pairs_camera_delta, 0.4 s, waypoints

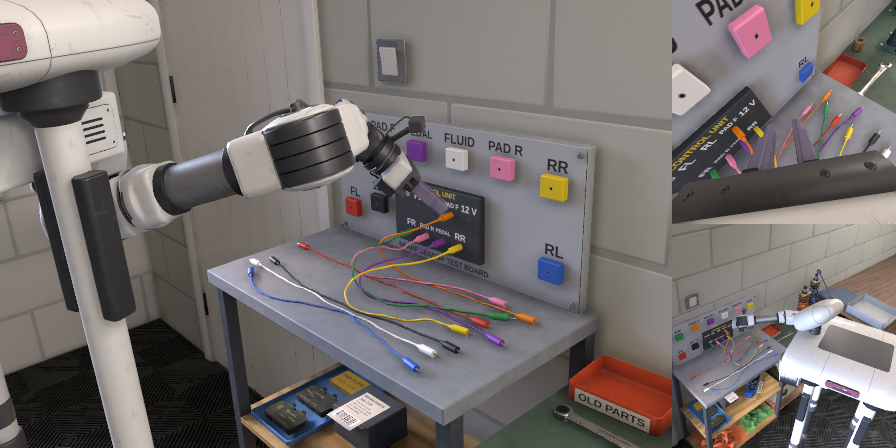R 182 -35 1204, 75 61 25, 3 34 -94, 24. Camera 572, -7 -94 -34

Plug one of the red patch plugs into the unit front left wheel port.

position x=+4 y=+32 z=-32 rotation rx=+1.7 ry=+21.4 rz=+8.1
